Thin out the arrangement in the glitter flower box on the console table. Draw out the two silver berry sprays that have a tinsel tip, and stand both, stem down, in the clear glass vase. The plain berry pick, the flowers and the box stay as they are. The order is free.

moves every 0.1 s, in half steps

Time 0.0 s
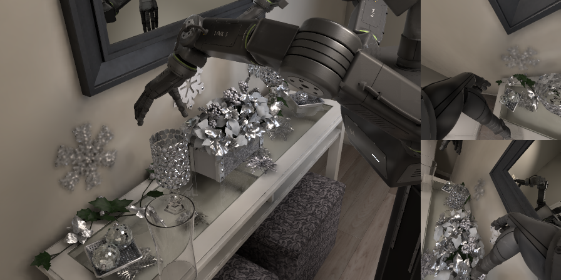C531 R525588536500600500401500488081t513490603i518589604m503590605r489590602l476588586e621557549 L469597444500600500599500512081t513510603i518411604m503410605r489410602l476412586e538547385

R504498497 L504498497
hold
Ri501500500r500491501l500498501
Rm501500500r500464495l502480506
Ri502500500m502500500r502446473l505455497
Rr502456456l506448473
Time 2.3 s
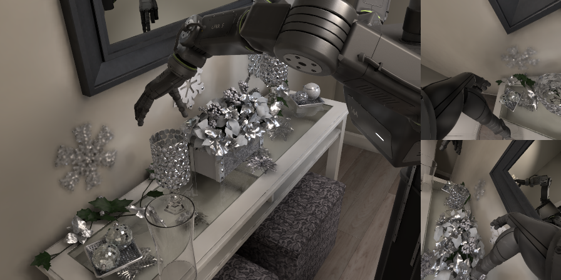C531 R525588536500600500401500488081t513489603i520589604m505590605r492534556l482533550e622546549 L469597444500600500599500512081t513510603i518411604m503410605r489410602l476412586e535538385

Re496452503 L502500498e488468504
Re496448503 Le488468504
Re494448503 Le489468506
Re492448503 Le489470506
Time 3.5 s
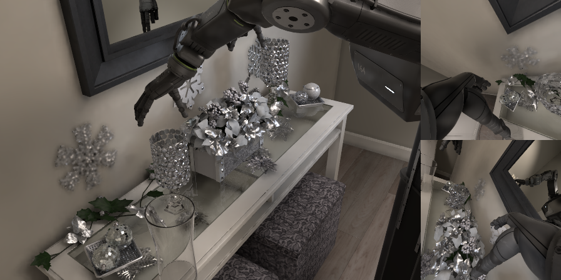C531 R525588536500600500401500488081t513489603i520589604m505590605r492534556l482533550e617520552 L469597444500600500599500512081t513510603i518411604m503410605r489410602l476412586e530522387

Re478452512 Le490474512
Re478456514 Le492476511
R504496497e480464513 Le491478510
Re484472511 Le493484509
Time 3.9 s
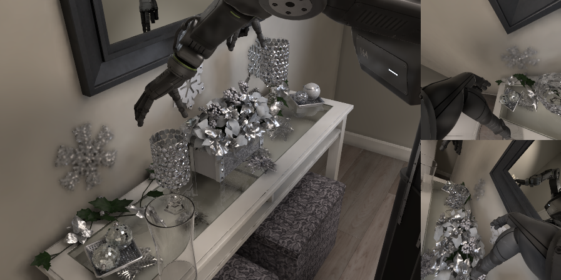C531 R525588536500600500401500488081t513489603i520589604m505590605r492534556l482533550e614512554 L469597444500600500599500512081t513510603i518411604m503410605r489410602l476412586e529518389

Re486478511 L502496498e495486507
Le497490507
Re491488508 Le497492505
R502496498 L504496497
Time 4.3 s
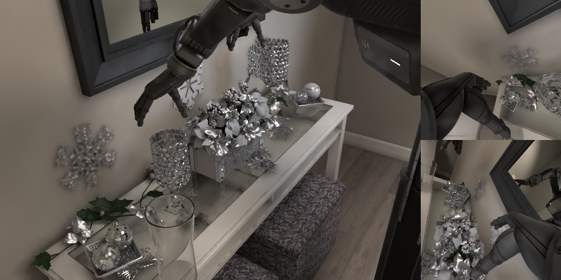C531 R525588536500600500401500488081t513489603i520589604m505590605r492534556l482533550e612509555 L468597444500600500599500512081t513510603i518411604m503410605r489410602l476412586e528516390

hold
hold
hold
R504510510t500503501i500495501m500497500 L509496482e497500480
R504526526500498500500t500508501i500489501m500492500 L518498461e496502452
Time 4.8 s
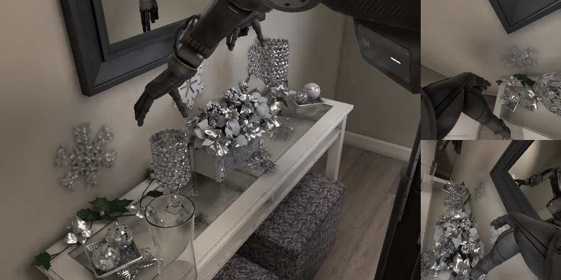C531 R525588537500600500401500488081t513490603i520588605m505589605r492534556l482533550e612508556 L469597443500600500599500512081t513510603i518411604m503410605r489410602l476412586e528515389

R504548548500496500500t500512501i500486501m500488500 L529498432e495510412
R505566568500494500500t500511500i500489500m500488500 L539500406e500522378
R506578582500492502500t500510500i500496500m500490500 L546498389e509528359
R507586592502492502500t500505500i500497500m500495500 L550498376e522518361
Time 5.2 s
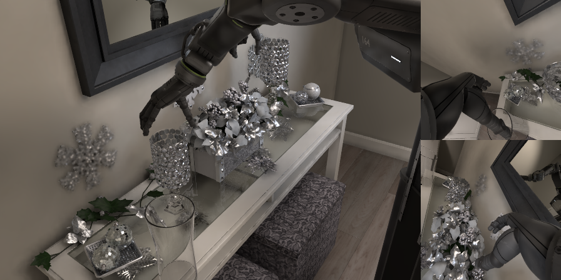C531 R525598547500600499401500485059t513503604i520574605m505575605r492534556l482533550e607509557 L474597430500600500599500512081t513510603i518411604m503410605r489410602l476412586e527518371

R505586592502494502500t500506500i500497500 L552496372e535502369
R506580586502494502500t500515499i500491499m500494499r500500498l500500499 L556496371e545490379
R506566570502494500500t500504500i500499500m500498500r500500499l500500501 L556498371e554488384
R504548550502494500500t500497500i500502500m501500500l500500501 L555498369
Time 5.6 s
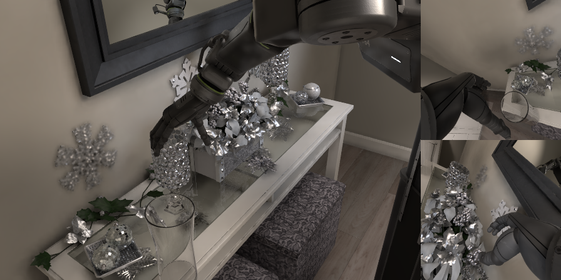C531 R526612561500600499402500481042t513514604i520568605m505570605r492534555l482533549e607523561 L482597409499600500599501512081t513510603i518411604m503410605r489410602l476412586e534517350

R503528528m500502500r500500501 L555500367e575512378
L555500365e586522380
L555500367e600536380
L555500369e609538389
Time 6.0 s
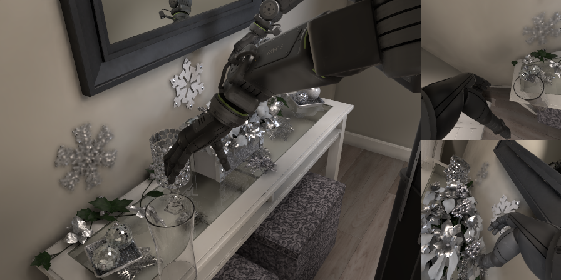C531 R526616565500600500402500479052t513507604i520572605m505572605r492534556l482533550e606527562 L491597387500600500599500512081t513510603i518411604m503410605r489410602l476412586e548520329

L552500376e614544402
L548498387e612536419
L540500408e594526442
L529500432e572516460
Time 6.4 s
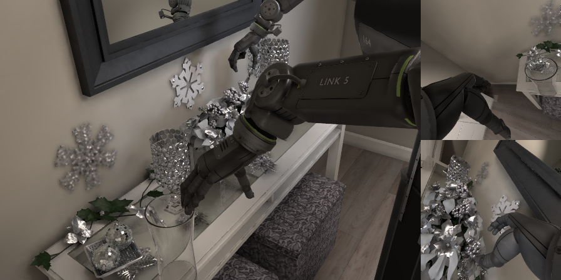C531 R526616565500600500402500480052t513507604i520572605m505572605r492534556l482533550e606527562 L499597368500600500599500512081t513510603i518411604m503410605r489410602l476412586e567526314

L517500459e539508481
hold
hold
R502498500
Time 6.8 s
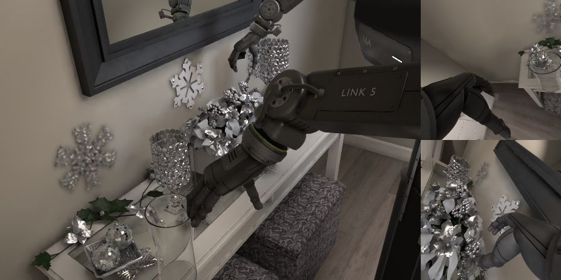C531 R526616565500600500402500480052t513507604i520572605m505572605r492534556l482533550e606527562 L501597363500600500599500512081t513510603i518411604m503410605r489410602l476412586e572527312

hold
hold
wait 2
R504496499 L504498497
hold
